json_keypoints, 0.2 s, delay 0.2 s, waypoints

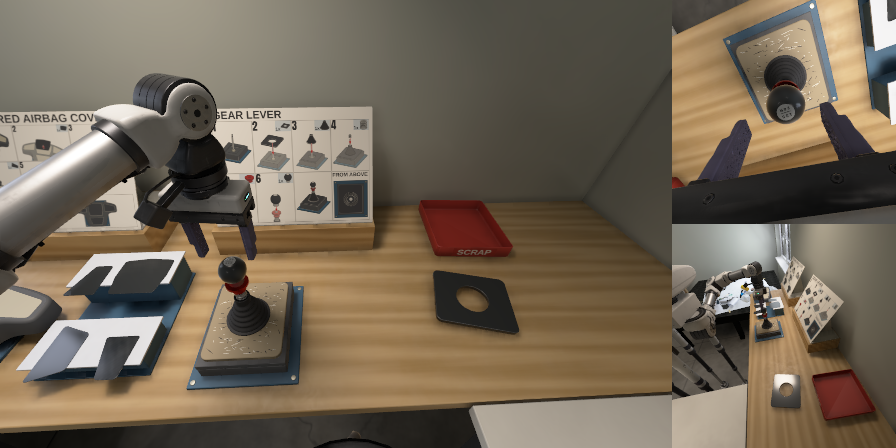R 549 239 253, -1 0 -100, -7 100 0, 72. Base. Camera 254 13 575, 76 12 -63, 15 -99 0
{"arm": {"points": [549.3, 239.4, 373.4, 552.0, 193.0, 253.6, 545.2, 284.8, 253.3]}, "base": [0.0, 0.0, 0.000]}

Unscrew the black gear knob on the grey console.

{"arm": {"points": [549.9, 240.8, 322.7, 552.1, 200.4, 202.8, 546.3, 280.2, 202.5]}, "base": [-0.7, 0.1, 0.000]}
